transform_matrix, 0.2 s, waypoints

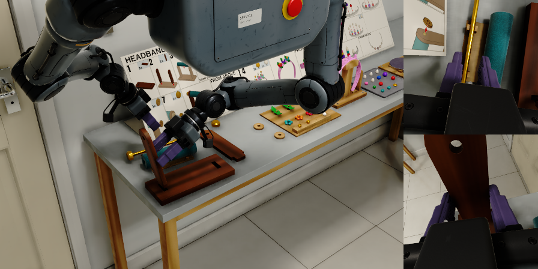R 279 55 130, 0 88 -48, 100 -3 -6, 51. L 455 -28 117, -5 -50 -86, -99 10 0, 26. Base. Camera -713 546 909, 70 -45 -55, -56 -83 -3
right matrix: 0.069 0.998 -0.003 0.279 0.483 -0.031 0.875 0.055 0.873 -0.062 -0.483 0.130; gripper: 0.051
left matrix: -0.086 -0.995 -0.053 0.455 -0.860 0.101 -0.499 -0.028 0.502 0.002 -0.865 0.117; gripper: 0.026
base: 0.000 0.000 0.000

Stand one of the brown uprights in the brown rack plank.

right matrix: 0.069 0.998 -0.003 0.279 0.483 -0.031 0.875 0.054 0.873 -0.062 -0.484 0.125; gripper: 0.041
left matrix: -0.086 -0.995 -0.053 0.455 -0.861 0.101 -0.499 -0.028 0.502 0.002 -0.865 0.117
